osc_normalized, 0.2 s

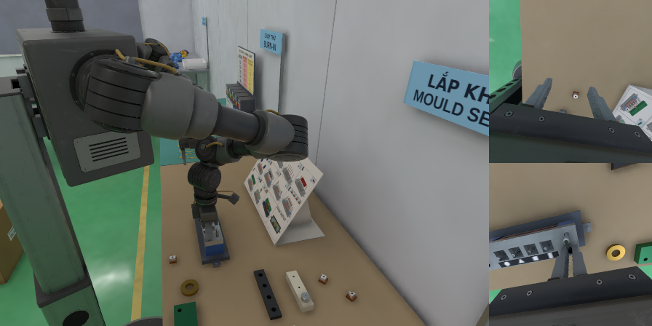R 284 -115 94, 0 0 -100, -36 -93 0, 9. L 440 275 143, 0 0 -100, 93 -37 0, 68. Base. Camera -53 -774 728, 52 72 -46, 81 -59 0

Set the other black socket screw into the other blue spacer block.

[0.000, 0.000, 0.000, 0.003, 0.003, -0.704, 0.99, 0.000, 0.000, 0.000, 0.000, 0.000, 0.000, -0.24, 0.000, 0.000, 0.000]
